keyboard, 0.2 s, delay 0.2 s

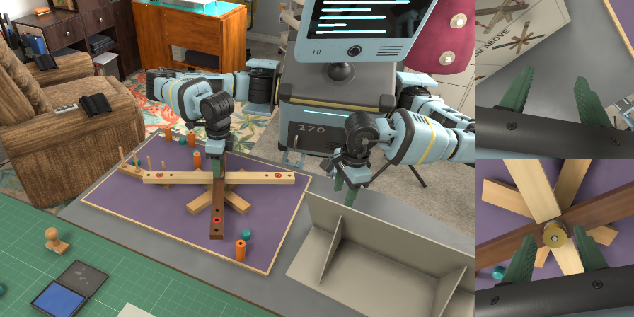R -50 685 819, 0 100 0, 16 0 99, 47. L 292 668 689, 0 100 1, -23 -1 97, 51. Base. Camera 798, 1 62 78, 100 -1 0

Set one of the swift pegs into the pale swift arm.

R> a47 r17 w12 q5
